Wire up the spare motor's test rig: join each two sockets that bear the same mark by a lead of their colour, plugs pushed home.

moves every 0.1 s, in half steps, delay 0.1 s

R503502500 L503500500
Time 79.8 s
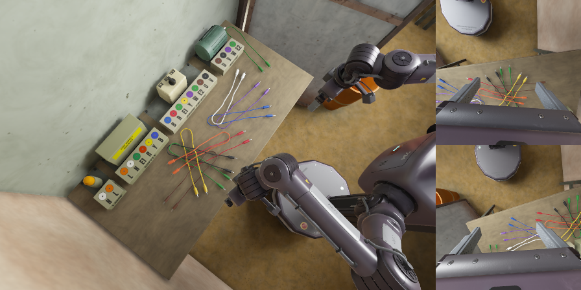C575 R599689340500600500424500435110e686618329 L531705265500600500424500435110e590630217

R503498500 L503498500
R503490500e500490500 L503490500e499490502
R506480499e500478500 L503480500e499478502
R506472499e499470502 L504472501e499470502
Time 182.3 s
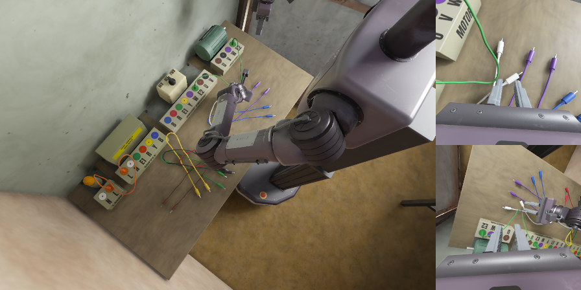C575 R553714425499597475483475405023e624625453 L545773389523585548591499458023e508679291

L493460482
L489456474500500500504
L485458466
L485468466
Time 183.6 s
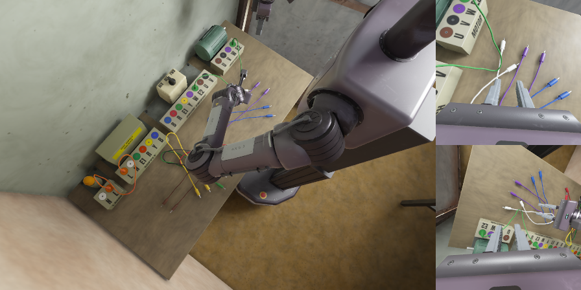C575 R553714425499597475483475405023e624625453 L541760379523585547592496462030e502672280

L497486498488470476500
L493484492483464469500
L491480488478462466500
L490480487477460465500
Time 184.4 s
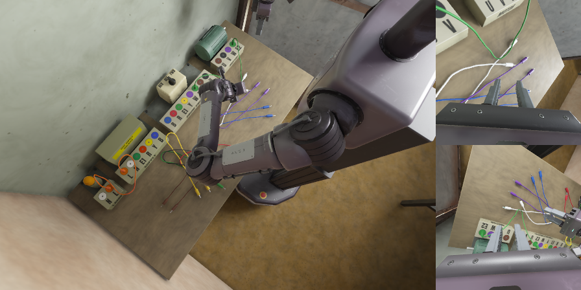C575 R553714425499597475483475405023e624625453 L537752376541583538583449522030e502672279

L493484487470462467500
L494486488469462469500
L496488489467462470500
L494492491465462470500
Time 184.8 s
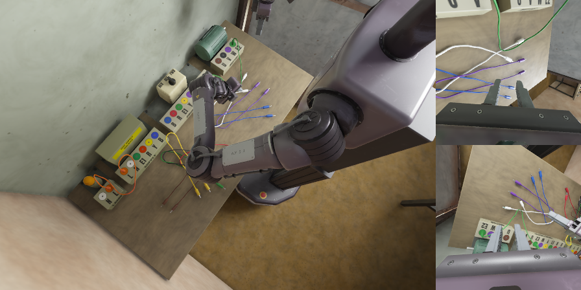C575 R553714425499597475483475405023e624625453 L535748373551579533557440556030e502673280

L498494493465462473500
L499494494464460475500
L502498494463460476500
L504500495461460478500
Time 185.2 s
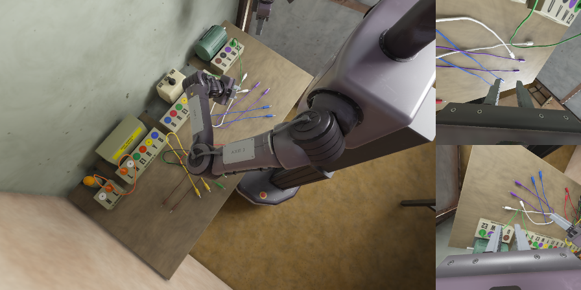C575 R553714425499597475483475405023e624625453 L534746372558576528523451584030e503674283

L506502499462460481500e494494518
L506506499462460481500
L507508500461458482500e492492517
L512510501461458485500e495494516
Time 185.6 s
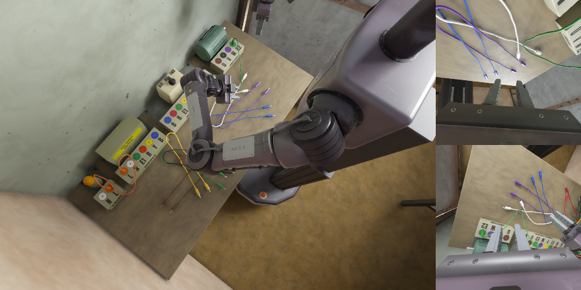C575 R553714425499597475483475405023e624625453 L535747372562575524489478597030e502673286

L510510503460458487500
L512512504460456487500e503504515
L514514505461456488500e501500516
L512516504460458490500
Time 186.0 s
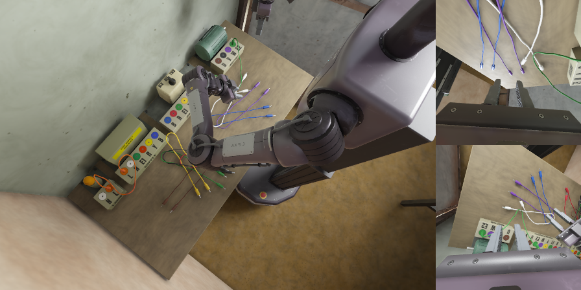C575 R553714425499597475483475405023e624625453 L538749373562575522456510589030e503674289

L514516505462458491500
L515516507462456491500
L515518507462454491500
L515518507463454492500
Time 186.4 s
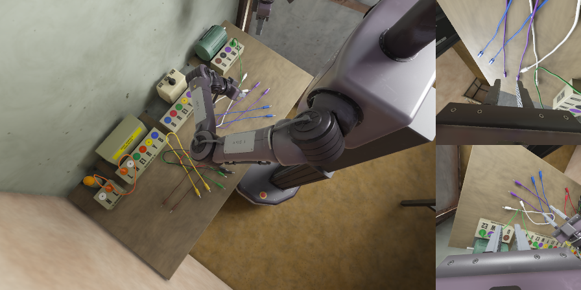C575 R553714425499597475483475405023e624625453 L540752375561577519432538563030e506677292

L514518508462456494500
L514518508462454494500
L511516508462454494500
L511516508462454494500
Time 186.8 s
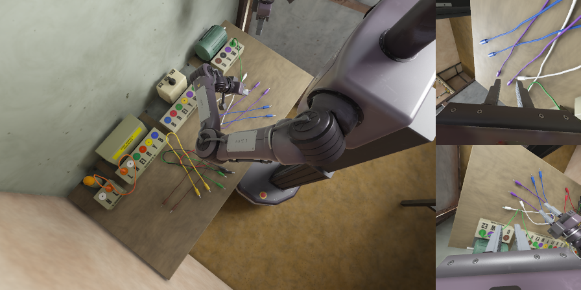C575 R553714425499597475483475405023e624625453 L543756377559579518420555522030e510681296

L510514510464452495500
L508512509465452496500
L506512509465452496500
L503508510465452496500e502500517
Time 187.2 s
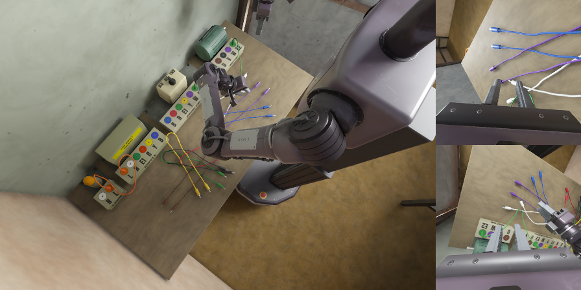C575 R553714425499597475483475405023e624625453 L545759380556581516422558476030e513683299

L500506510465452496500e494492518
L493502512468452496500
L492500511468450496500e498494516
L489498512467450497500e494490518
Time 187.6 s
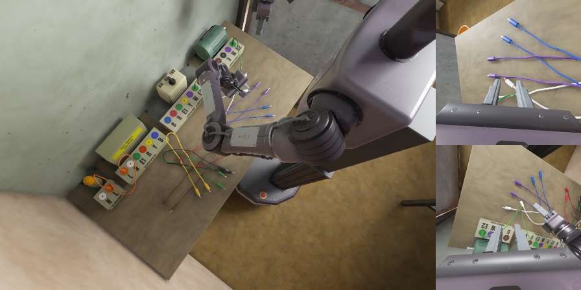C575 R553714425499597475483475405023e624625453 L544760383553583515441549435030e513682302

L486496512468450499500e498492519
L484496511470450497500
L483496509468450496500
L487502507468448496500
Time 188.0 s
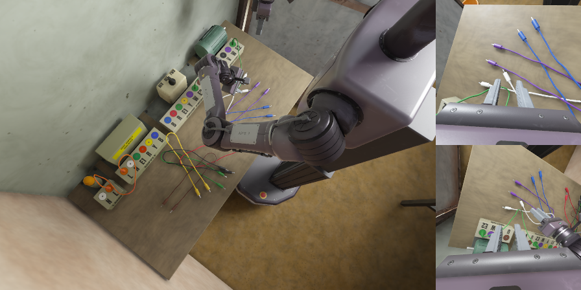C575 R553714425499597475483475405023e624625453 L541759385549586514473530409030e513681306

L490506507469450494500
L493510502472456494500
L497514500476464495500
L501514498482472494500
